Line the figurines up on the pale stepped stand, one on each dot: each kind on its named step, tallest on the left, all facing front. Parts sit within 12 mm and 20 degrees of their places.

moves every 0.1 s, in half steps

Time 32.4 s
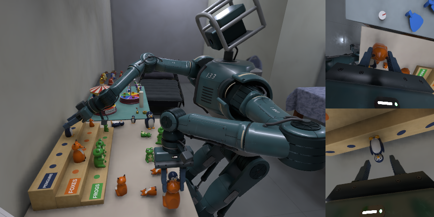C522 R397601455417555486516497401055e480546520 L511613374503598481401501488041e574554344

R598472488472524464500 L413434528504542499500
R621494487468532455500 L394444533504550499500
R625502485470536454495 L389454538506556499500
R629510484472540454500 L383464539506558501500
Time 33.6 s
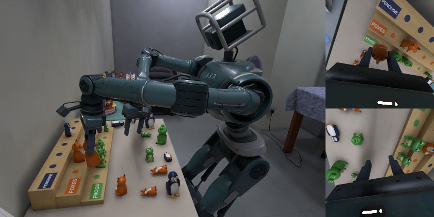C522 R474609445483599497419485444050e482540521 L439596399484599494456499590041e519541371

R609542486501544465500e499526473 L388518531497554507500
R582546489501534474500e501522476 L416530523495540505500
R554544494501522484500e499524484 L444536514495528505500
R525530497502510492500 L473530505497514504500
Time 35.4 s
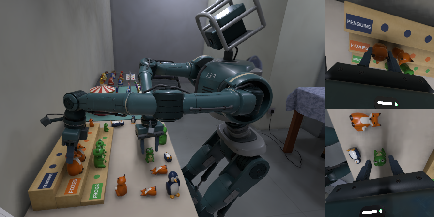C522 R489629444500600500407500463050e481552514 L423611404480598496482500598041e507552386

R500506500500500500476 L500504500500500500517
hold
hold
hold
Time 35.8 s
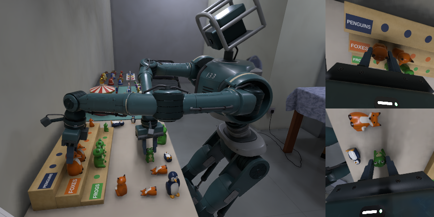C522 R489630444500600500407500463033e481552514 L423611404480598496482500598041e507552386

hold
hold
R500500500500500500491
hold
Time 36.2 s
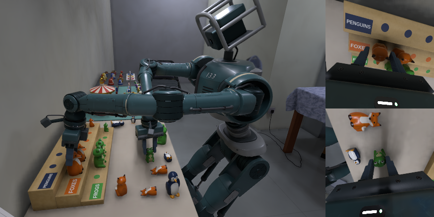C522 R489630444500600500407500463033e481552514 L423611404480598496482500598058e507552386

R500494500 L500494500
R500486500 L500486500
R487470504500490500500 L500468500
R463452511500474500500 L500444500
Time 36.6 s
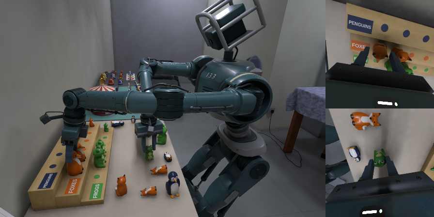C522 R487626444500600500409500459033e481551515 L423607404480598496482500598058e507550386

R437446520500458500500 L515432497499504496500
R420456525500446500500 L542436492497510485500
R411468528500440500500 L570458483495518473500
R409478527500438502500 L591484481495524462500
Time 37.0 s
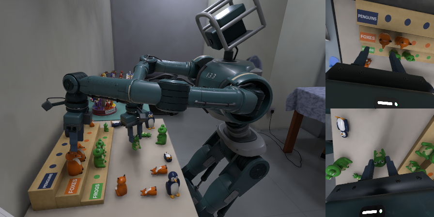C522 R471617449500600500431501427033e480549521 L433596402492600495492504600058e509544384

R411484528498438502500 L602508479496526458484
R411490528500438500500 L604524477498526459500
R411492528500436500500 L602534477498526459500
R413494528500438502500 L598544478499526461500
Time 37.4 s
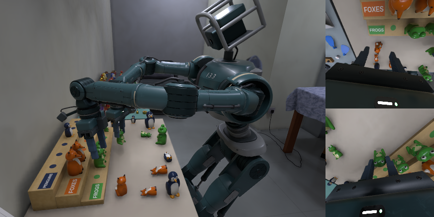C522 R452615455501600500469500405033e479551524 L454600397519598492512506599058e514544377

R413498528500438502500 L589550480501522464500
R419502527500442502500 L579556483502518468500
R428508523500448500500 L560558487503514474500e507522487
R442512517500458502500 L538552493503510484500
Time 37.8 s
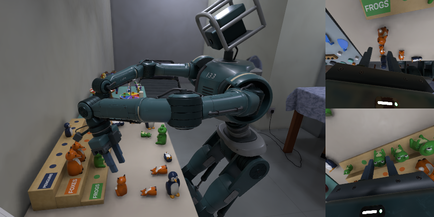C522 R436615460501600500507500400033e479554522 L468612394537592489525501597042e517549372

R461512511500470502500 L519538496502504492500
R481510504500484502500 L509524498501502496500
R491506502500494500500
L500502502
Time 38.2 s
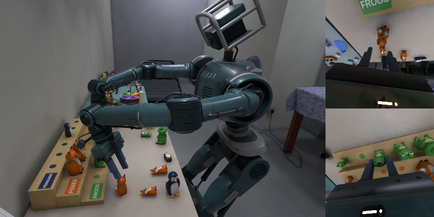C522 R432617462500600500518500402033e480556519 L470616394539591489526500596042e517551371

hold
hold
hold
R500506500 L500512500
R500514500 L500524500500498500500
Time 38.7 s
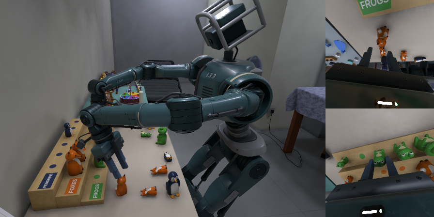C522 R432617462500600500517500402033e480557519 L470617394539591489526500596042e517552371

R500524500 L500536500
R500528500 L498542500
R500526500 L500540500
R500520500 L500532500
